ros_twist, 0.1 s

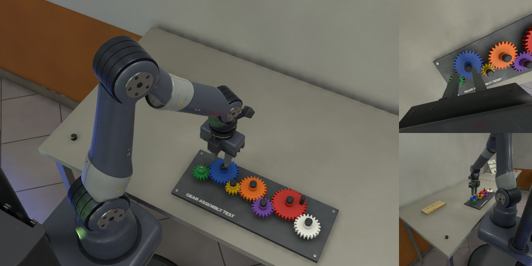R 378 -154 91, 1 0 -100, -13 -99 0, 32. Base. Camera -330 -480 1177, 54 30 -78, 49 -87 0

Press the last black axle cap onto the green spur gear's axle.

twist: {linear: {x: -0.044, y: 0.213, z: 0.042}, angular: {x: -0.01, y: -0.02, z: 0.16}}
gripper: {position: 0.032}
cmd_vel: {linear: {x: 0.000, y: 0.000}, angular: {z: 0.00}}
